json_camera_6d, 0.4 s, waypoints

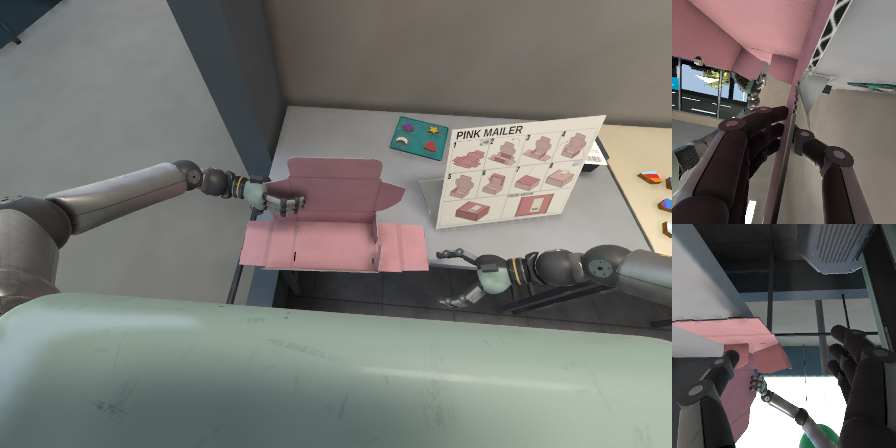R 287 142 677, -75 22 62, -8 90 -42, 106, tips 0 -63 145, 23 61 147, 0 61 147, -23 61 147. L -100 -67 710, 98 19 10, 10 -81 58, 0, tips 0 9 144, 23 -3 144, 0 -6 147, -23 -9 147. Base. Head 4 62. Camera 726, 0 -47 -88
{"right": {"position": [0.287, 0.142, 0.677], "rotation": [0.653, 0.368, 0.662, -0.081, 0.903, -0.422], "gripper": 0.106, "thumb": [0.000, -0.063, 0.145], "index": [0.023, 0.061, 0.147], "middle": [0.000, 0.061, 0.147], "ring": [-0.023, 0.061, 0.147]}, "left": {"position": [-0.100, -0.067, 0.710], "rotation": [-0.193, 0.559, 0.806, 0.098, -0.807, 0.583], "gripper": 0.000, "thumb": [0.000, 0.009, 0.144], "index": [0.023, -0.003, 0.144], "middle": [0.000, -0.006, 0.147], "ring": [-0.023, -0.009, 0.147]}, "base": [0.000, 0.000, 0.000], "head": [0.073, 1.081]}

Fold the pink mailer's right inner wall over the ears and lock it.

{"right": {"position": [0.289, 0.196, 0.731], "rotation": [0.581, 0.395, 0.712, -0.083, 0.899, -0.431], "gripper": 0.126, "thumb": [0.000, -0.075, 0.144], "index": [0.023, 0.074, 0.147], "middle": [0.000, 0.074, 0.146], "ring": [-0.023, 0.074, 0.146]}, "left": {"position": [-0.102, -0.058, 0.724], "rotation": [-0.217, 0.581, 0.785, 0.088, -0.789, 0.608], "gripper": 0.000, "thumb": [0.000, -0.015, 0.129], "index": [0.023, 0.005, 0.139], "middle": [0.000, 0.009, 0.140], "ring": [-0.023, 0.009, 0.139]}, "base": [0.000, 0.000, 0.000], "head": [0.075, 1.080]}
